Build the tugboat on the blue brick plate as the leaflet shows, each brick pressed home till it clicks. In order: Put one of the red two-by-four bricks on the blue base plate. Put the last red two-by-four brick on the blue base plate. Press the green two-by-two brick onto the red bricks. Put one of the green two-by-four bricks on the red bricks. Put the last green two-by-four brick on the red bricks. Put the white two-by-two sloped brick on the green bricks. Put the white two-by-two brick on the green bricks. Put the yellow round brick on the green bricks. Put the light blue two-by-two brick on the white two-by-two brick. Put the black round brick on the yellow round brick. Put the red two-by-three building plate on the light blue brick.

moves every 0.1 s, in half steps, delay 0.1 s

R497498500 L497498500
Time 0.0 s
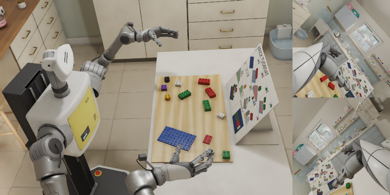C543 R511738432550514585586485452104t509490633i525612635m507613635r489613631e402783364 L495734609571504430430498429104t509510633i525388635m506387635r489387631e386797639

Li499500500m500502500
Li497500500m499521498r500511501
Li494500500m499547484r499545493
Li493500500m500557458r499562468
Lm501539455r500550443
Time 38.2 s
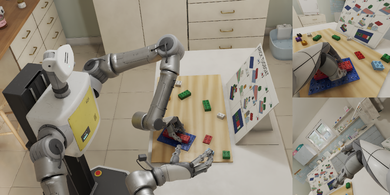C543 R511738431550514585586485452104t509490633i525612635m507613635r489613631e402783364 L503796497549583474454499411014t515471633i516430635m507451567r489453560e496705545

L500516503t502466487
L500524503t502466487
L500526503t504466487i507535484
Lt504466487
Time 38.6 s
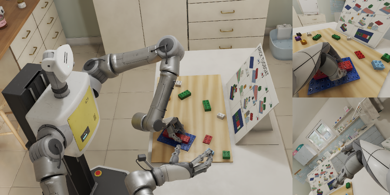C543 R511738431550514585586485452104t509490633i525612635m507613635r489613631e402783364 L503798497550582474454499411014t515471633i516430635m507451567r489453560e497707544

Lt504466487
L501520502t503466487
Lt503466487
R499484498 L500514503t502482495i503519494
R499460491 L501506502t500500501i500501500
R495436479 L501502502t500501500i500499500
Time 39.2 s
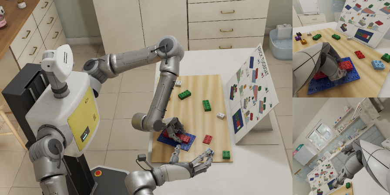C543 R510737431550514585586485452104t509490633i525612635m507613635r489613631e402783363 L503798497550582474455499411014t515471633i517430635m507451567r489453560e497707545

R487418465 L501500502
R481426457 L498496501t500499499i500499500
R481452457 L497494502t500500499
R487480468 L498482501t499503500i500496500m500500501
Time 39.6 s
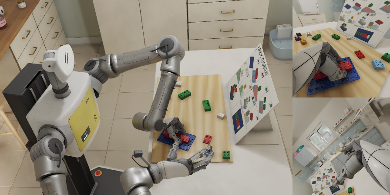C543 R509723424550514585586485452104t509490633i525612635m507613635r489613631e402773359 L503798497549583474454499411018t515474634i516428635m507451567r489453560e497707545

R494492485 L501462502t499507500i500491500m500501506r500502505
L514454492500498500500t499509500i500488500r500503507
L537462476501490502500t499507500m500500506r500503507
L563474457502484503500m500500506r500501505
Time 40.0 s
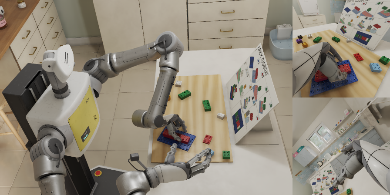C543 R507720419550514585586485452104t509490633i525612635m507613635r489613631e400771358 L504791497550583474455499411029t514480633i516419635m507452572r489456565e495702547

L579484446501478504500t500501501m500501506r500500504
L585492444501476504500
R498498504 L585498444500476503500
L584500445501478502500m500500501
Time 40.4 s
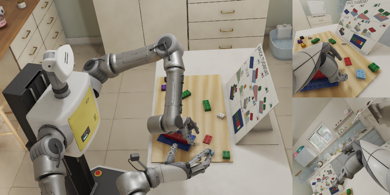C543 R507721419550514585586485452104t509490633i525612635m507613635r489613631e400772358 L520788486550585483469499405034t513484634i516415635m507453579r489457571e495704541

L581500444501480502500
L569502453501482502500
L552502465498486501500
L530502481497492500500
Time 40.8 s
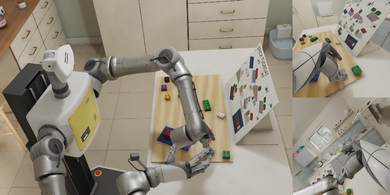C543 R507721419550514585586485452104t509490633i525612635m507613635r489613631e400771358 L537788475549587493485501401034t513484634i516415635m507453580r489456571e495712529

L513498493
hold
hold
hold
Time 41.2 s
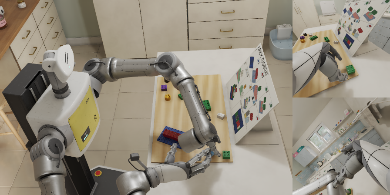C543 R507720419550514585586485452104t509490633i525612635m507613635r489613631e400771358 L541788472549587494488500401034t513484634i516415635m507453580r489456571e494714525

hold
hold
R497498507
hold
hold
